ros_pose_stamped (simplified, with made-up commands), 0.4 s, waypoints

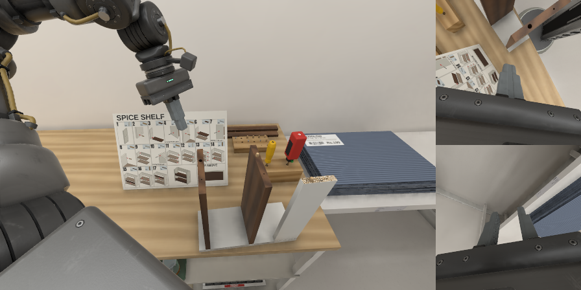R 664 -548 192, 33 -3 -94, 8 100 -1, 32. L 383 317 361, -4 -33 -94, -99 15 -1, 0. Base. Head 32 42. Camera 119 41 625, 63 40 -67, 54 -84 0
right_pose: {position: {x: 0.6642, y: -0.5478, z: 0.1917}, orientation: {x: 0.037, y: 0.985, z: -0.009, w: 0.170}}
right_gripper: {position: 0.0319}
left_pose: {position: {x: 0.3834, y: 0.3174, z: 0.3609}, orientation: {x: 0.643, y: -0.747, z: 0.114, w: 0.126}}
left_gripper: {position: 0.0000}
base: {forward: 0.0000, left: 0.0000, turn_left: 0.000}
head: {pan: 0.567, tilt: 0.731}

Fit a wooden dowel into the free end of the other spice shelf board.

right_pose: {position: {x: 0.6665, y: -0.5439, z: 0.1917}, orientation: {x: 0.034, y: 0.985, z: -0.008, w: 0.171}}
left_pose: {position: {x: 0.3846, y: 0.3216, z: 0.3597}, orientation: {x: 0.645, y: -0.745, z: 0.115, w: 0.128}}
left_gripper: {position: 0.0003}
base: {forward: -0.0001, left: 0.0000, turn_left: 0.138}
